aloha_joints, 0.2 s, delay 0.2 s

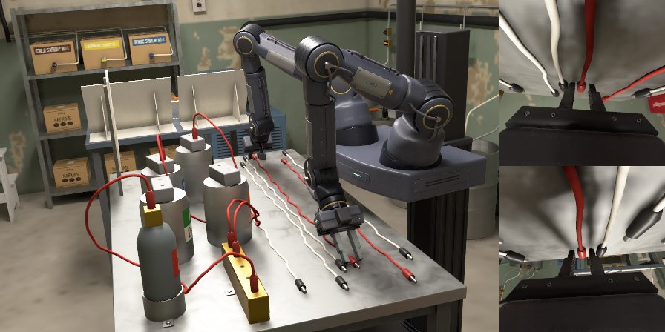R joints 32 51 -32 116 -139 36 12, 218 -610 818, -10 -70 -71, 99 -15 0, 25. L joints -11 66 -11 121 -92 55 5, 349 298 817, 6 70 -71, -100 10 0, 25. Torso joints 580. Base. Camera 989 1309 1447, -34 -89 -31, -92 38 -7
[-0.195, 1.147, -0.188, 2.117, -1.602, 0.962, 0.093, 0.23, 0.558, 0.895, -0.567, 2.023, -2.428, 0.620, 0.208, 0.23, 0.580, 0.000, 0.000, 0.000]

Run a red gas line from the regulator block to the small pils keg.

[-0.194, 1.147, -0.187, 2.114, -1.597, 0.963, 0.091, 0.00, 0.558, 0.898, -0.567, 2.024, -2.428, 0.625, 0.210, 0.00, 0.580, 0.000, 0.000, 0.000]
